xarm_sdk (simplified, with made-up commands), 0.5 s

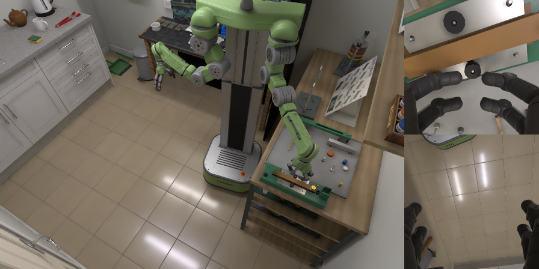R 22 -514 143, 0 0 -100, 95 -31 0, 126, tips 18 -74 147, 18 74 147, -18 74 147, -18 -74 147. L 417 443 77, -10 6 -99, -50 -87 0, 22, tips 18 19 131, 18 -19 131, -18 -19 130, -18 19 131. Base. Camera 1246 241 1341, -57 -24 -79, -34 94 -4
right.set_servo_cartesian([21.7, -514.0, 143.2, 179.9, -0.1, 72.1])
right.set_gripper_position(850)
right.move_thumb(18.4, -73.9, 146.7)
right.move_index(18.4, 73.7, 146.7)
right.move_middle(-18.4, 73.7, 146.7)
right.move_ring(-18.4, -73.7, 146.7)
left.set_servo_cartesian([416.8, 442.8, 77.1, -179.9, 6.9, -30.0])
left.set_gripper_position(146)
left.move_thumb(18.2, 18.7, 130.9)
left.move_index(18.4, -18.9, 130.6)
left.move_middle(-18.4, -19.0, 130.5)
left.move_ring(-18.4, 19.0, 130.5)
base.move(0.0, 0.0, 0.0)

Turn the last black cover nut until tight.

right.set_servo_cartesian([21.7, -513.9, 143.1, 179.9, -0.1, 72.1])
right.move_ring(-18.4, -73.6, 146.7)
left.set_servo_cartesian([413.7, 429.4, 76.8, -179.9, 7.0, 12.3])
left.move_thumb(18.2, 18.6, 130.9)
left.move_index(18.4, -19.6, 130.5)
left.move_middle(-18.4, -19.1, 130.4)
left.move_ring(-18.4, 19.1, 130.4)
base.move(-0.1, -0.1, 0.0)
